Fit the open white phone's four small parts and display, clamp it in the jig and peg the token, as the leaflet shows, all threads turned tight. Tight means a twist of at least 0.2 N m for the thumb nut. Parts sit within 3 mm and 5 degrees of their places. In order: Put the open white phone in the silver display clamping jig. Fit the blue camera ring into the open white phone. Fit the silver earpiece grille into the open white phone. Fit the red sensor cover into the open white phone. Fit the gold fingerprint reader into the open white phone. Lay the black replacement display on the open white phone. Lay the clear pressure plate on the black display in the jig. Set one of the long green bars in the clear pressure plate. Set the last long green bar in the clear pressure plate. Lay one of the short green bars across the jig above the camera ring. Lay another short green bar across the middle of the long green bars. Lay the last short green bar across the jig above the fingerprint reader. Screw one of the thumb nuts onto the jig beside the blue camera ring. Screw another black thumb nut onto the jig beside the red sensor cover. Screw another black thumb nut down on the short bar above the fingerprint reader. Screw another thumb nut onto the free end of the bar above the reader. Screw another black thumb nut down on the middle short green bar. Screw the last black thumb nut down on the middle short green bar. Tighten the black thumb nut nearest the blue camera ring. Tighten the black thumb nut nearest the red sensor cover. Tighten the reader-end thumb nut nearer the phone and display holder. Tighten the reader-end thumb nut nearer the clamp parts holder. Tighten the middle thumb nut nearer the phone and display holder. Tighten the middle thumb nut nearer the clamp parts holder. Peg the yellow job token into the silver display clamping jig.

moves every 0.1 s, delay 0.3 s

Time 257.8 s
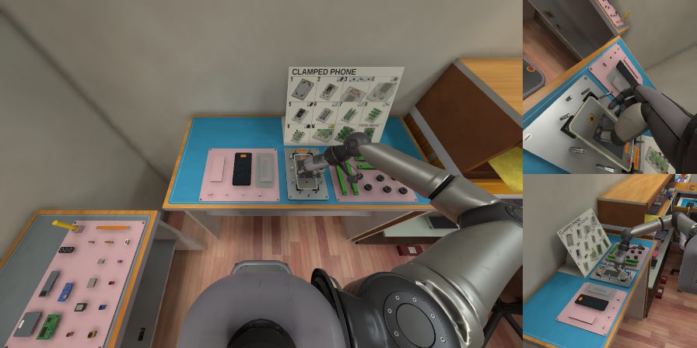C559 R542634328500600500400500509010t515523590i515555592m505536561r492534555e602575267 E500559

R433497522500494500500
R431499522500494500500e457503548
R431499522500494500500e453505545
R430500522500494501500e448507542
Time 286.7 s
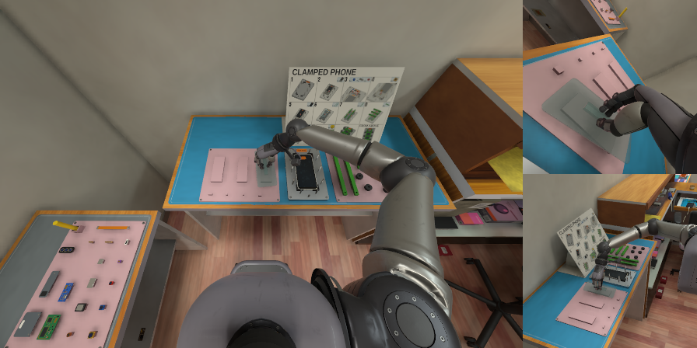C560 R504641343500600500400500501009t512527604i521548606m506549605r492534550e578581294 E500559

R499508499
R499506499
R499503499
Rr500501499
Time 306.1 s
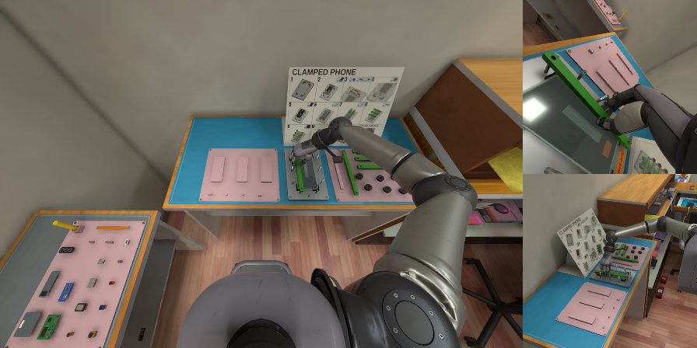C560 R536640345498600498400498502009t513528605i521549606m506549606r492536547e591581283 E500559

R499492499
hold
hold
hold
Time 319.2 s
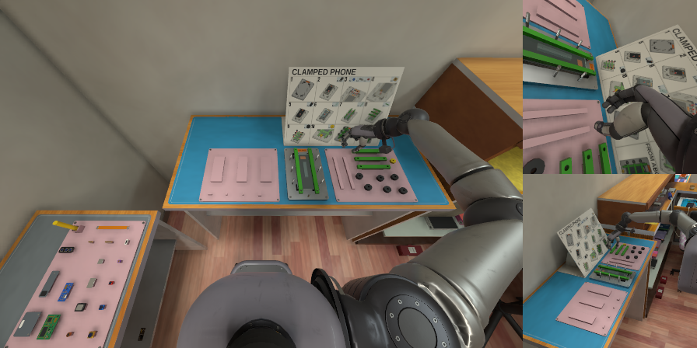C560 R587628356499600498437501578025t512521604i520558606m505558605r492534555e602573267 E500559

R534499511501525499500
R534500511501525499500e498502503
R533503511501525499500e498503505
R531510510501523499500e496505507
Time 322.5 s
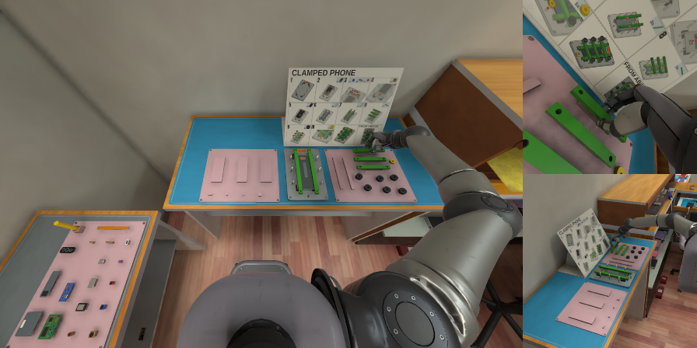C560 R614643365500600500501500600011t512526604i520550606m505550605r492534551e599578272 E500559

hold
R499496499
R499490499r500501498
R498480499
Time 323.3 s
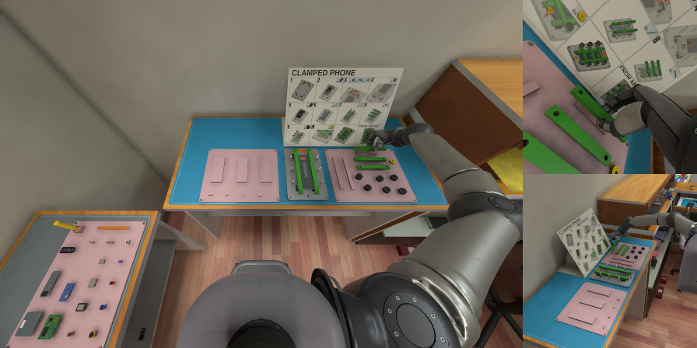C560 R614638365500600500501500600011t512526604i520550606m505550605r492535547e600576271 E500559

R448477491501500501500e507494485
R439488490
R434494490501501501500
R432497490
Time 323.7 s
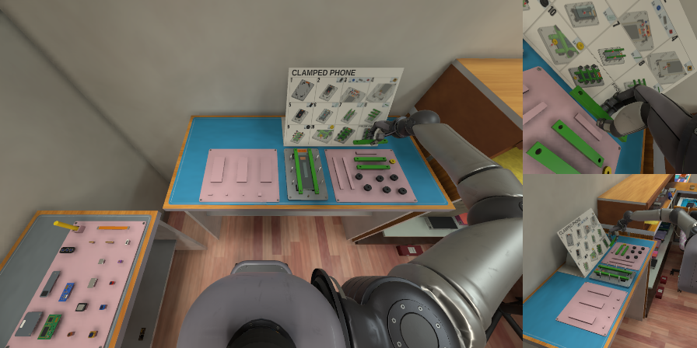C560 R603626363500600500501500600011t512526604i520550606m505550605r491536547e603571266 E500559

R432498490
R432499490
R432499489e495501512
R432500489500500501500
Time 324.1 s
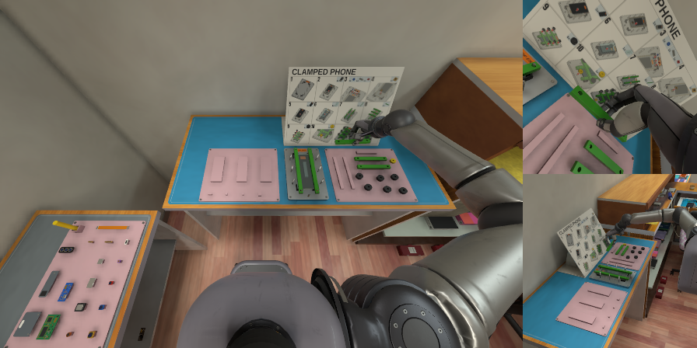C560 R582625360499600501501499600011t512526604i520549606m505550605r491536547e603570265 E500559

R433499489501501502500
R437501491
R446504492
R459510493
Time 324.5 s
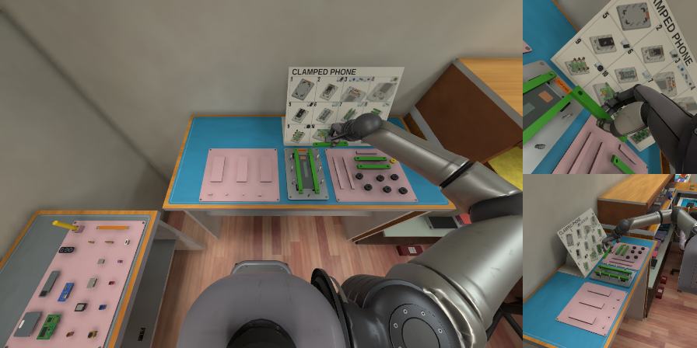C560 R561625357499600501502499600011t512526604i520549606m505550605r491536547e601570270 E500559

R473517495
R484520497
R492520498
R497516499
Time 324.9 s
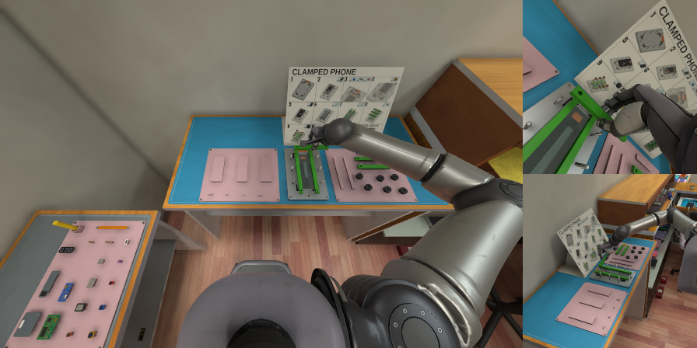C560 R546628355498600502503498600011t512526604i520549606m505550605r491536547e597570276 E500559

hold
hold
hold
hold
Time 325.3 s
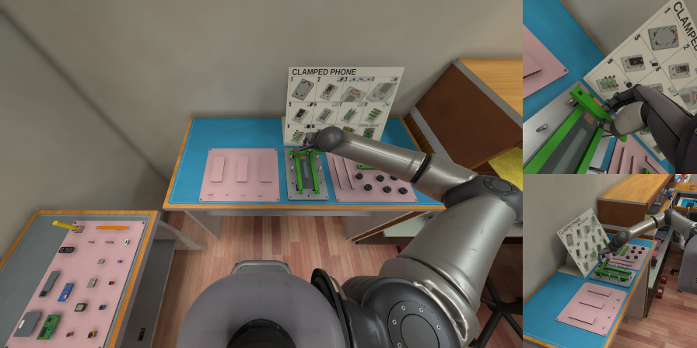C560 R544634354498600501503499600011t512526604i520549606m505550605r491536547e596572278 E500559

R499500500500501500500
R499501500500502500500
hold
R499501500
hold
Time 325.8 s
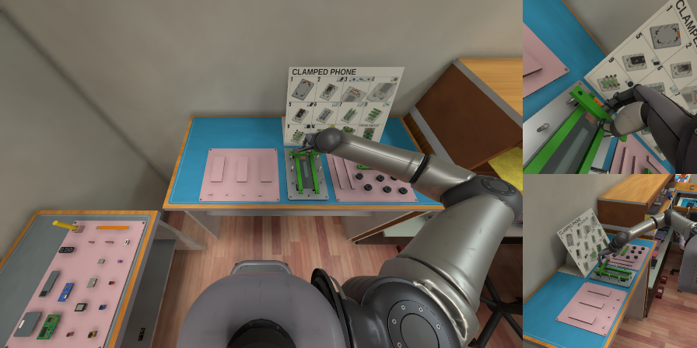C560 R544634355498600502503498600011t512526604i520549606m505550605r491536547e596572278 E500559

hold
hold
hold
R500500499500501500500
R500503499
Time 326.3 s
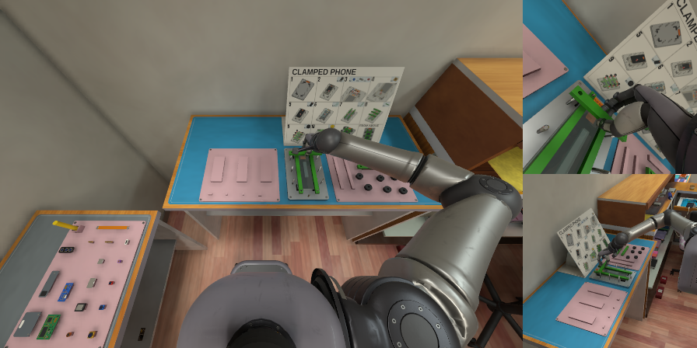C560 R544634355498600502504499600011t512526604i520549606m505550605r491536547e596572278 E500559

R500506499
R499508499
R499509499
R499509500
R499509500
hold
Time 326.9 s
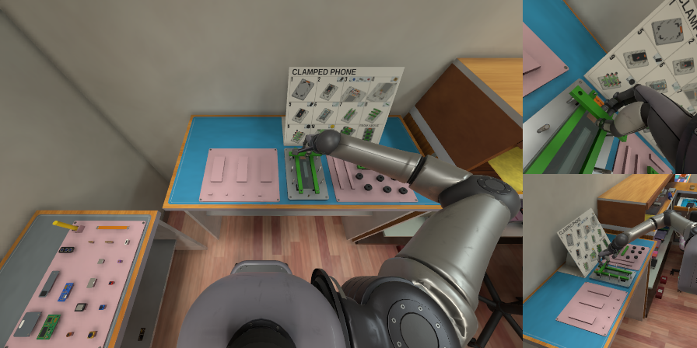C560 R544636355498600502505499600011t512526604i520549606m505550605r491536547e596573278 E500559

Rt503516495
R499500499
hold
hold
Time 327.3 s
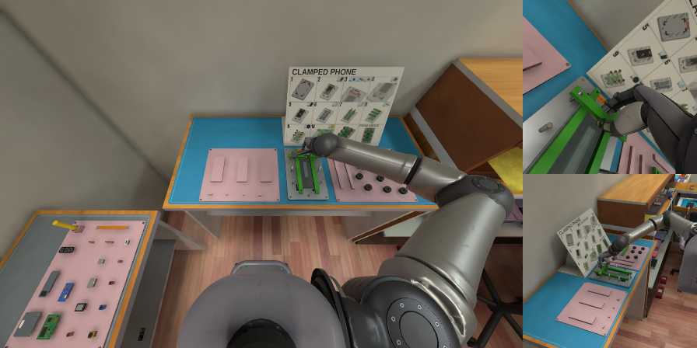C560 R544639355498600501505499600011t512526604i520549606m505550605r491536547e595574279 E500559

Rt501508498i499495499m500496499
Rt499500500i500499500m500499500
Rt500499500i500501500m500501500
Rt500498500i500503500m500503500
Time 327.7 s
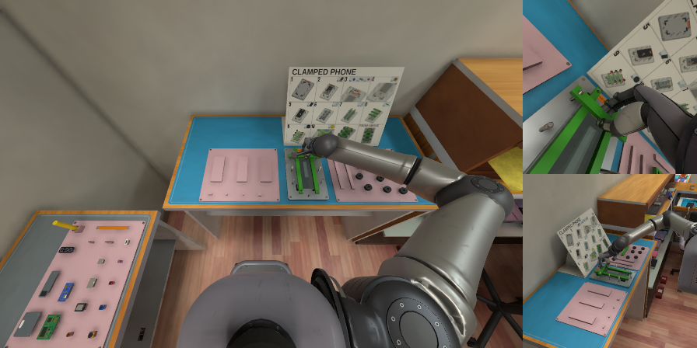C560 R544639355498600502505499600012t512526604i520550606m505551605r491536547e595574279 E500559

R499494499t500497500i500504500m500504500
R499487499t500496500i500507500m500505500r500499502e502500497
R502475500t501498500i500505500r500499504
R509467499500500499500t501499500i500504499m500503500r500499504
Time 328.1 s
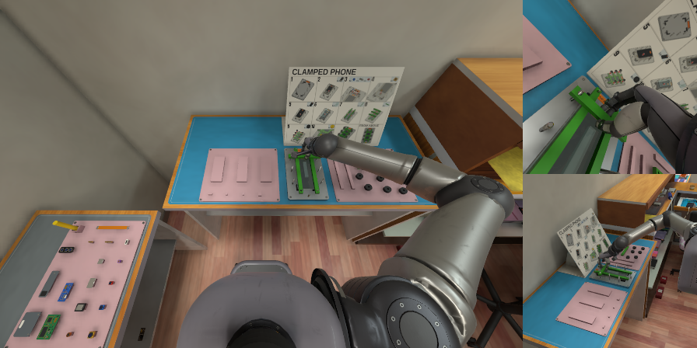C560 R545639355498600501505499600017t512523605i520553606m505553605r491536547e595574279 E500559

R525469500r501499505
R542477499500499499500r501499504
R556488499r500499503
R563495499r500500502
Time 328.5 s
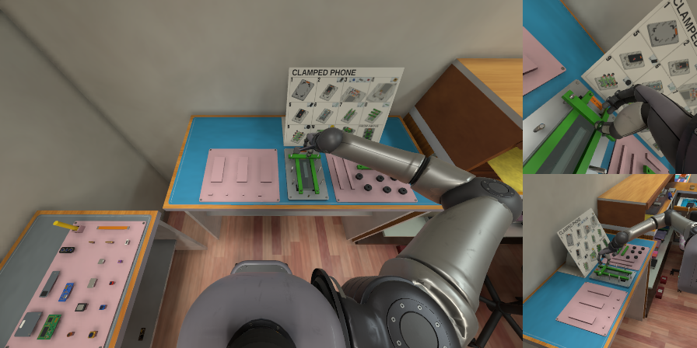C560 R549630355498600502505499600024t513521605i520558605m505558605r492534553e598572276 E500559

R566497500500499499500
R566499500
R566499500499498499500
R566499500e509503480
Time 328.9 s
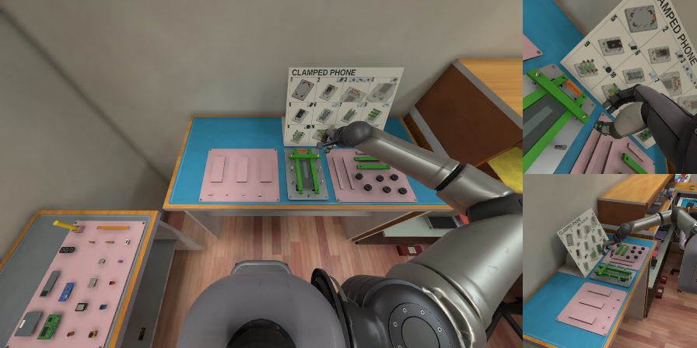C560 R566628355499600501504499600025t513521605i520558605m505558605r492534555e603570266 E500559

R567499500e506504484
R567500500500499499500e503504488
R564502500e502503494
R560505499500499498500e500503499
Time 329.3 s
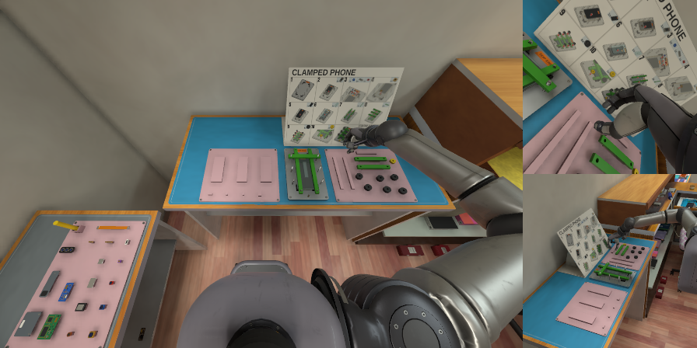C560 R591628355499600500502500600025t513521605i520558605m505558605r492534555e606570260 E500559

R548512499
R536518499
R522525500
R513528500
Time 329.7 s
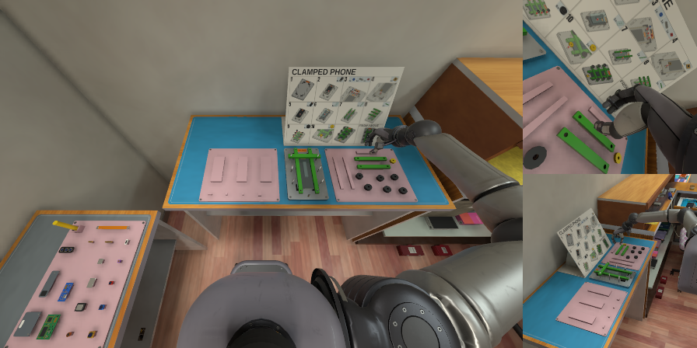C560 R608630355500600500501500600025t513521605i520558605m505558605r492534555e606572258 E500559

R506527500
R501522500
R499514499500500500500
R499506499
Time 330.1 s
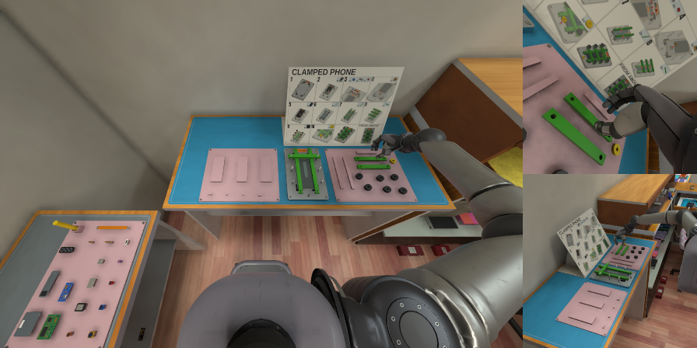C560 R614638355500600500501500600025t513521605i520558605m505558605r492534555e605574261 E500559

hold
hold
hold
hold
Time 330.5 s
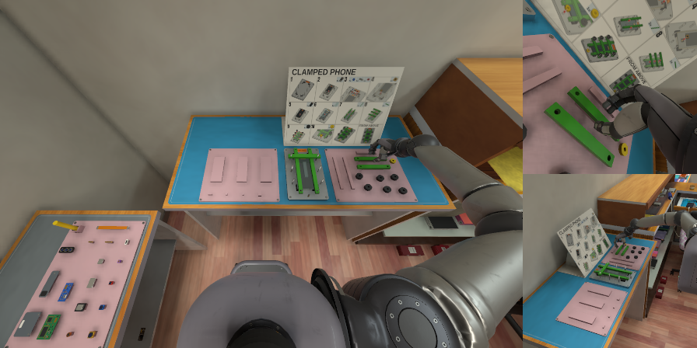C560 R614642355500600500501500600025t513521605i520558605m505558605r492534555e605574262 E500559

hold
R498498500
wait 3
R498503500
R498506499
R498509499
R498509499t500504500i500497500m501495500
R498507500t500505500i500496500
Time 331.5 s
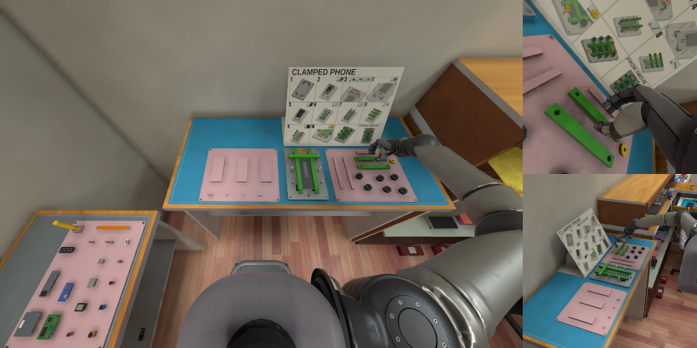C560 R614642355500600500501500600025t513521605i520558605m505558605r492534555e605575262 E500559

Rt500505500i500496500m500494500
R499501499t500505500i500496500m500494500
Rt500504500i500496500m500494500
Rt500499500i500496500m500500499
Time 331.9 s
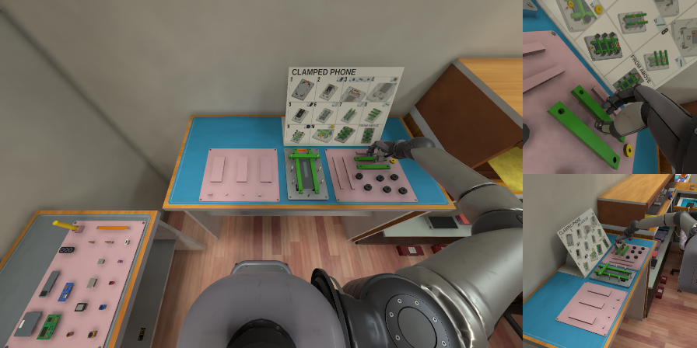C560 R614645355500600500501500600016t513525605i520555605m506553606r492534555e604575263 E500559

Ri500496500
R499496499t500505499i500499500m500496499
R499493500t501513497i499498499m499492498r500500499
R499489500t502519494i499495498m499490497r500500497
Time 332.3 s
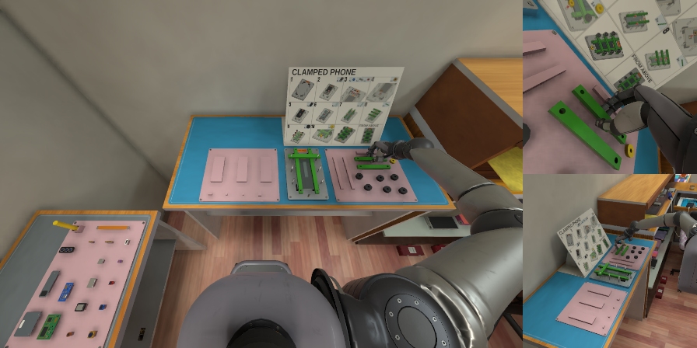C560 R614645355500600500501500600014t513525605i520551605m506551606r492534555e604575263 E500559

R499489500t502520493i499492497m499490495
R499491500m500489495
Rt501518494r500500498
Rr500500498
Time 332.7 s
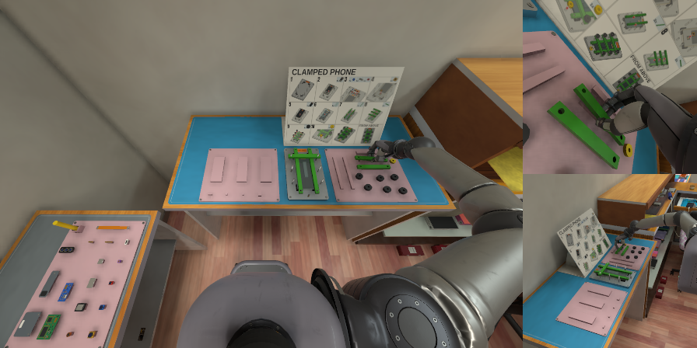C560 R614643355500600500501500600011t513527605i520551605m505550606r492534553e605575262 E500559

hold
Rr500500498
hold
R499496499
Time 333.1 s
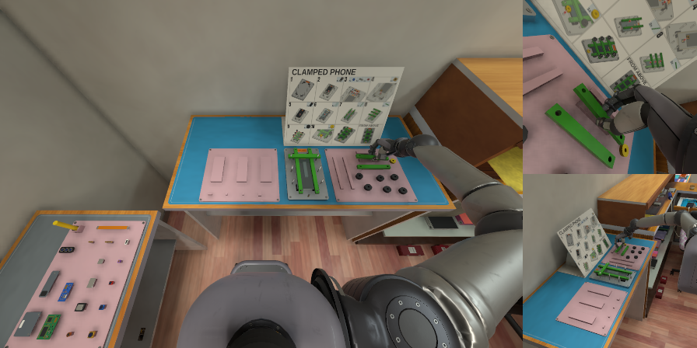C560 R614642355500600500501500600011t513527605i520551605m506550606r492534550e605574262 E500559

R499490499r500501498
R497480499
R494468499
R486461497500499500500
R475459494r500501499
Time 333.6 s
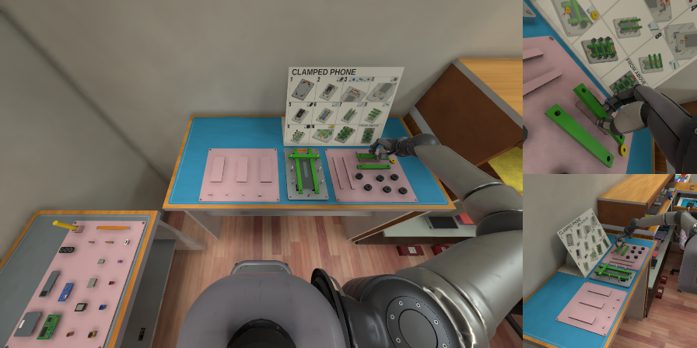C560 R614638355500600500501500600011t513527605i520551605m506550606r492535548e605574261 E500559

R460466491
R447477489500499499500
R438488487
R434494486500498498500
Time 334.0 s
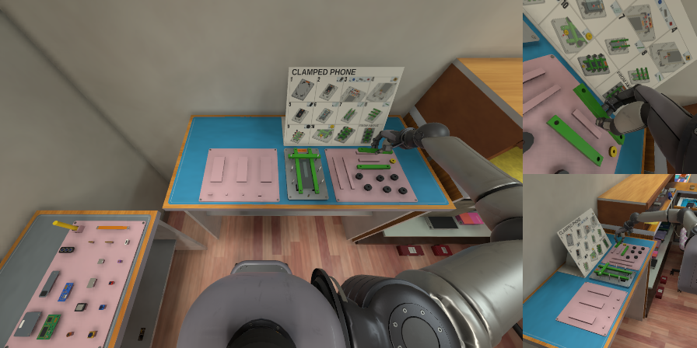C560 R605627353500600500500500600011t513527605i520551605m506550606r492536547e606571257 E500559

R433497486e501502500
R432499486e500502505
R432499486501499499500e498502510
R432499486e495499515
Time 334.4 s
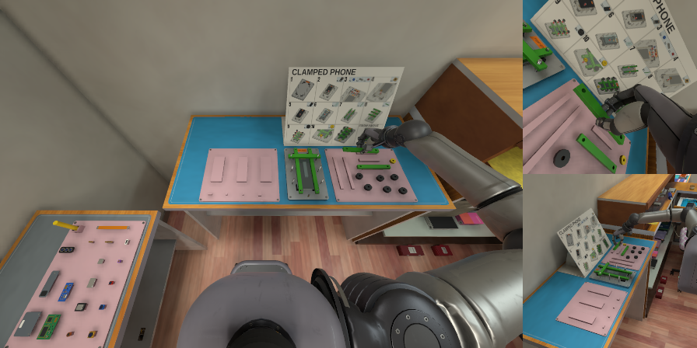C559 R587625349502600500499500600011t513527605i520551605m506550606r492536547e607570255 E500559

R432499486500498499500e493498521
R432500486e492500525
R437501487500498499500e489500527
R445505488
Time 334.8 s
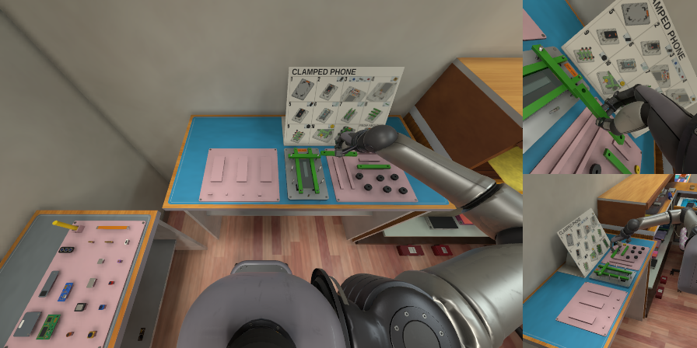C559 R566624345504600501498499600011t513527605i520551605m506550606r492536547e606570259 E500559

R458510491
R472517494500499500500
R484520496i499493498m498488495
R492520498
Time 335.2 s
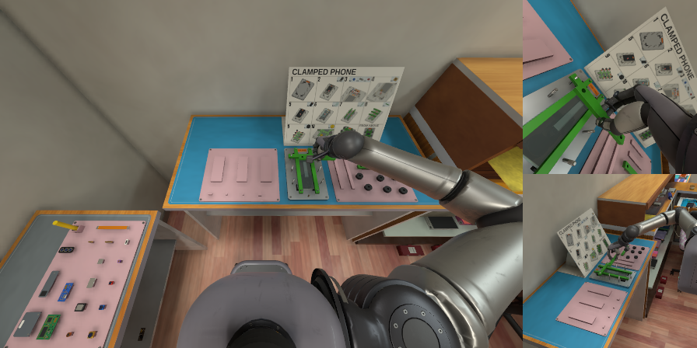C560 R548626341505600501496499600011t513527605i520551605m506550606r492536547e602570268 E500559

R496516499
hold
R499504499
hold
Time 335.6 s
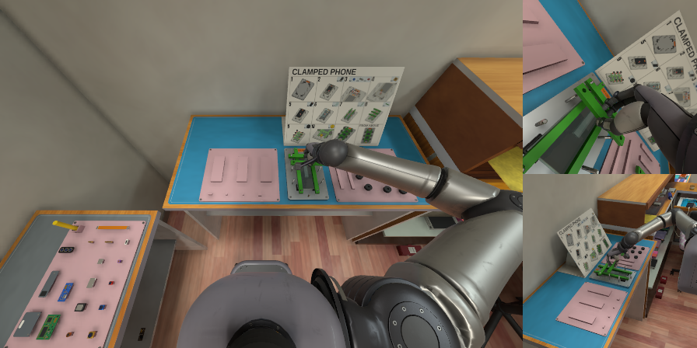C560 R544632341505600501495499600011t513527605i520551605m505549606r492536547e601571271 E500559

hold
hold
hold
hold
R499500500
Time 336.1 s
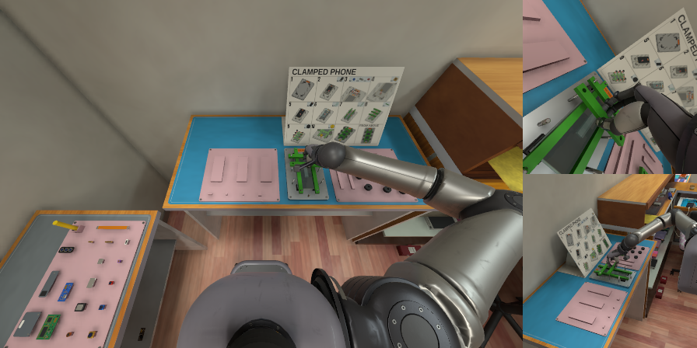C560 R544633340505600501495499600011t513527605i520551605m505549606r492536547e601572271 E500559

R500500500500499500500
hold
R500500500t500518494m500489494
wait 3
R499500500500500499500
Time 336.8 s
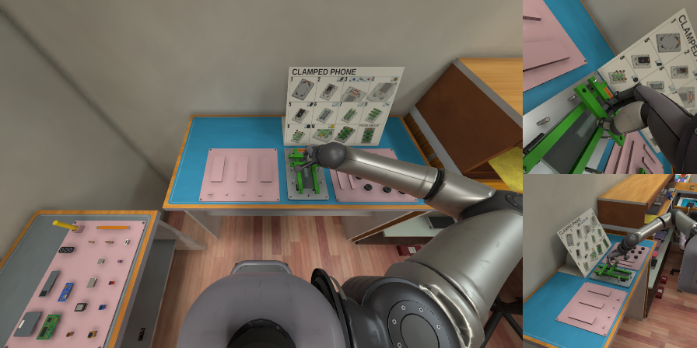C560 R544634341504600501494499600011t513527605i520551605m506549606r492536547e601572271 E500559

R499501500
R499503500
R499506500
R499508499
R499510499
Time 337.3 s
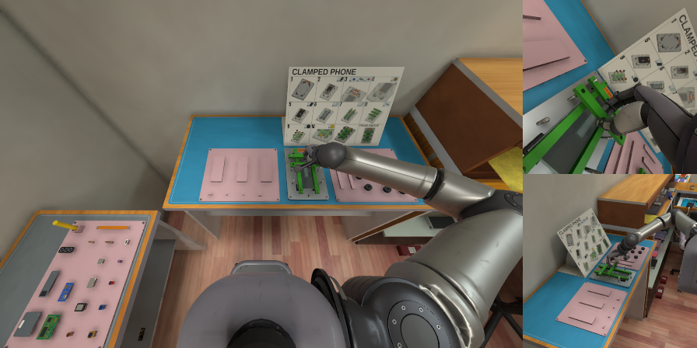C560 R544634341505600501494500600011t513527605i520551605m506549606r492536547e601572271 E500559

R499510499
R499509500
R498506500
hold
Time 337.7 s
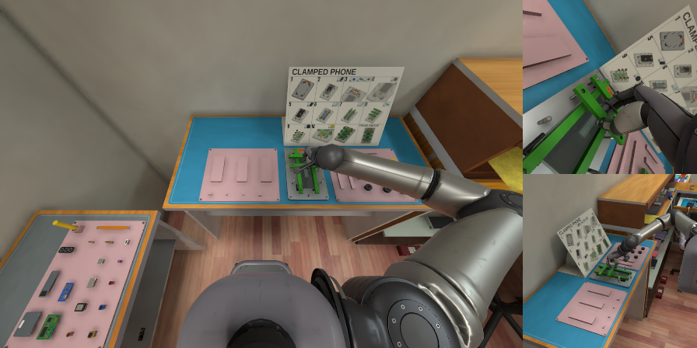C560 R544637341505600501495500600011t513526605i520551605m506549606r492536547e600573271 E500559

hold
hold
Rt500514496i499495499m499491496
Rt500505499i500498500m499497499
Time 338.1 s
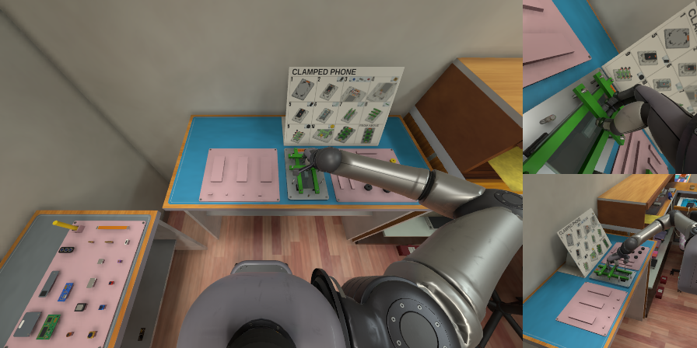C560 R544639341505600501495500600011t513526605i520551605m506549606r492536547e600573272 E500559

Rt500499500i500501500m500501500
Rt500498500i500502500m500502500
R499494499t500497500i500504500m500503500
R500487499t500497500i500505500m500504500
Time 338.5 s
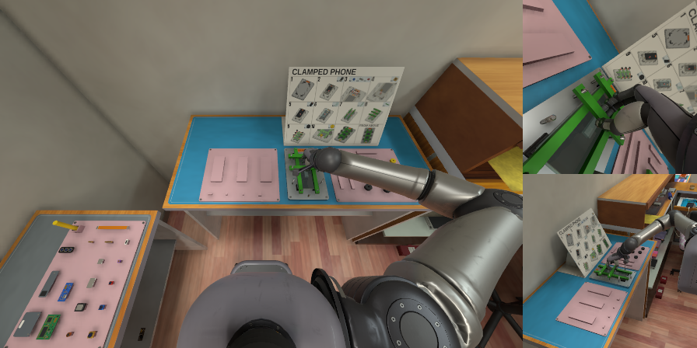C560 R544639341505600501494500600013t513525605i521551606m506550606r492536547e600573272 E500559

R503475500t500497499m500506499r500499504
R509467500500501500500t500499499i500501499m500503499r500498505
R526469501t500498500i500502500m499504500r500498506
R543478502500501501500t500499500r500499504
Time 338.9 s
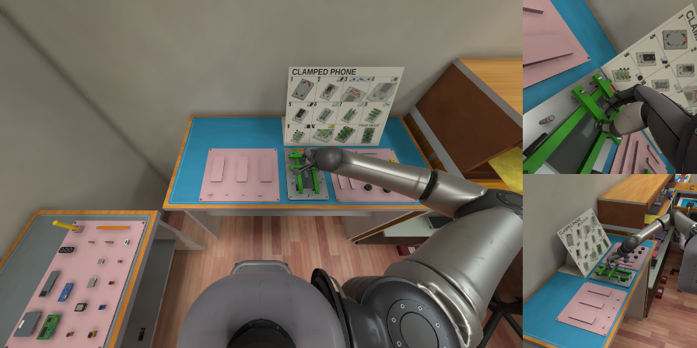C560 R544636341505600501494500600021t513522605i521556606m506555606r492536548e600572271 E500559

R557489503500502501500r500500503
R564495503i499501500r500500502
R566498504500502501500
R566499504
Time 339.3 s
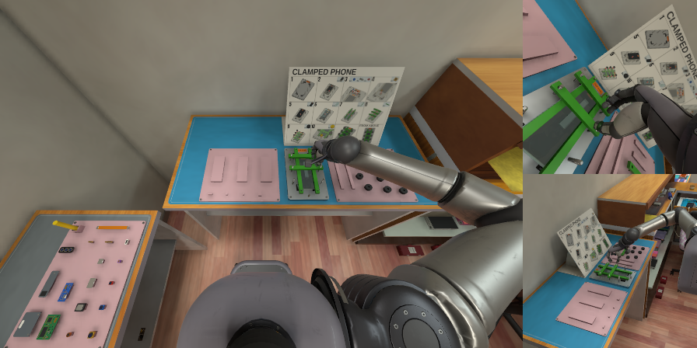C559 R558628342504600501496500600025t513520605i520558605m505558606r492534554e605570263 E500559

R567499504500502501500
R567499503500502501500
R568499503500502501500
R567500503500502501500
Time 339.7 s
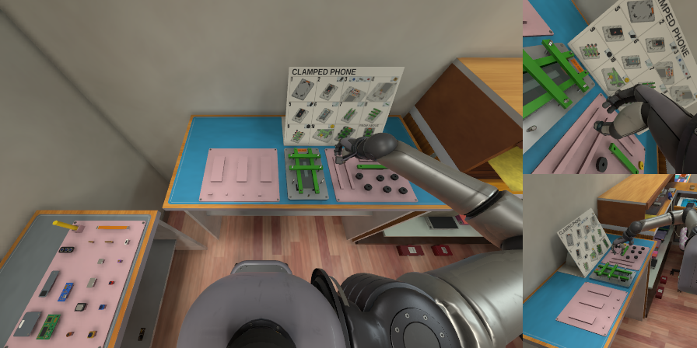C560 R580627343503600500498500600025t513521605i520558605m505559606r492534555e608570252 E500559

R564502504500502501500
R560506504
R548512503
R536519502500501500500
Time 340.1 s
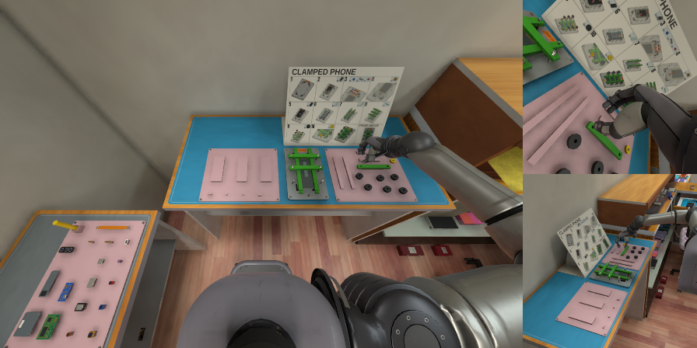C559 R599628344501600500500500600025t513521605i520558605m505559606r492534555e609571248 E500559

R522525501
R513528500
R505526500
R501522500
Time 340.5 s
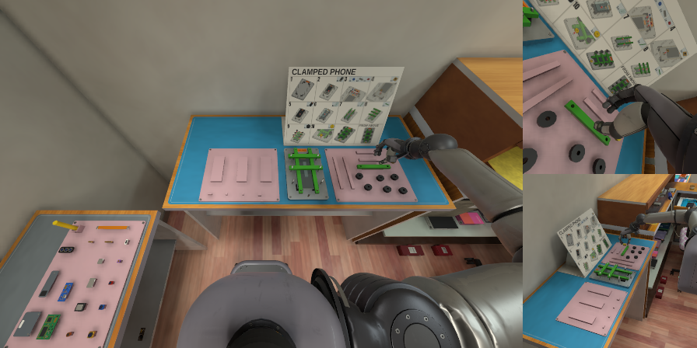C559 R613633345500600500501500600025t513521605i520558605m505559606r492534555e608571249 E500559

R500514499
hold
hold
hold
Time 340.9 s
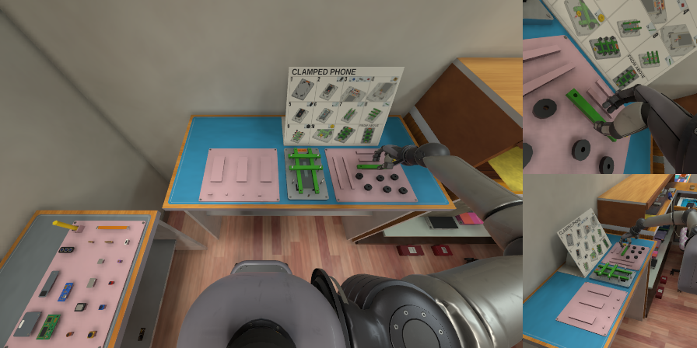C560 R614641345501600500501500600025t513521605i520558605m505559606r492534555e608572252 E500559

hold
R498502500
R498506500
R498509500
R498510500500500501500t500505500i500496500m500495500
Ri500495500m500494500
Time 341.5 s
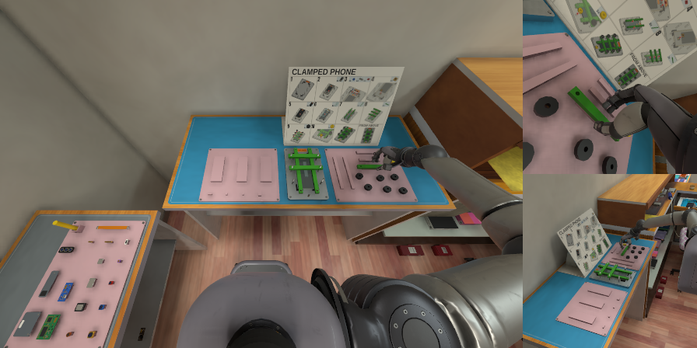C559 R614642345501600500501500600025t513521605i520558605m505559606r492534555e608572252 E500559

Rt500505500i500495500m500494500
Rt500505500i500495500m500494500
Rt500505500i500495500m500494500
Rt499500500i500494500m500499499
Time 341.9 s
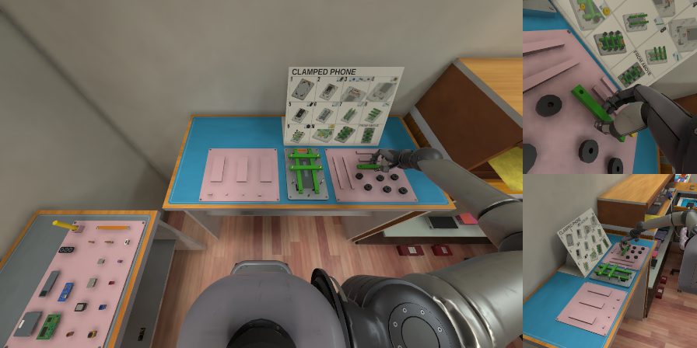C560 R614645345500600500501500600017t513524605i520554605m505554606r492534555e607573253 E500559

Rt500507498i500497499m500497498
R499497499t501514495i499495497m500494496r500500498
R499493499t502520493i499494497m500492496
R499490500i499493497r500500497
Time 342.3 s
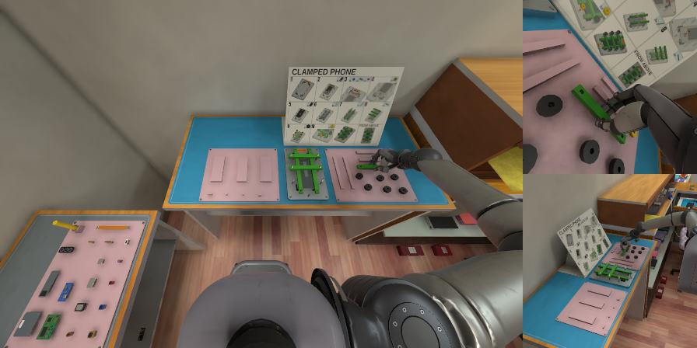C559 R614645345500600500501500600014t513525605i520550606m505551606r492534555e608573253 E500559

R499489500i499492498m499491497
R499491500i498492497r500500498
Rm499491496r500500498
hold
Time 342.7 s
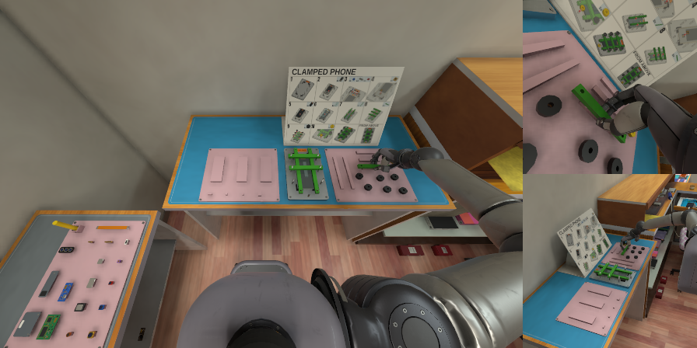C560 R614643345500600500501500600011t513527604i520551605m506551605r492534553e608573252 E500559

Rr500500498
hold
Rr500501498
R499496499
